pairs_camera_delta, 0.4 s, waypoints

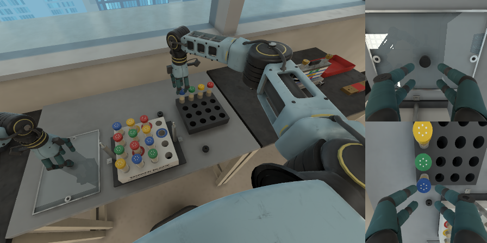R -14 -161 689, 0 59 80, 34 76 -56, 33, tips 18 -24 131, 19 24 131, -19 25 131, -19 -25 131. L -454 140 567, 0 59 81, -32 -77 56, 43, tips 19 29 131, 19 -30 131, -19 -30 131, -19 30 131. Base. Camera 609, 0 -59 -81

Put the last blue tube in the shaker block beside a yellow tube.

R: position x=+7 y=-6 z=+6 rotation rx=+0.4 ry=+0.2 rz=-0.1 grip=-1 thumb thumb_x=+0 thumb_y=+0 thumb_z=+0 index index_x=+0 index_y=+0 index_z=+0 middle middle_x=+0 middle_y=+0 middle_z=+0 ring ring_x=+0 ring_y=+0 ring_z=+0 | L: position x=+0 y=+0 z=+0 grip=+1 thumb thumb_x=+0 thumb_y=+0 thumb_z=+0 index index_x=+0 index_y=+0 index_z=+0 middle middle_x=+0 middle_y=+0 middle_z=+0 ring ring_x=+0 ring_y=+0 ring_z=+0 | base forward=+0 left=+0 turn_left=+0.0
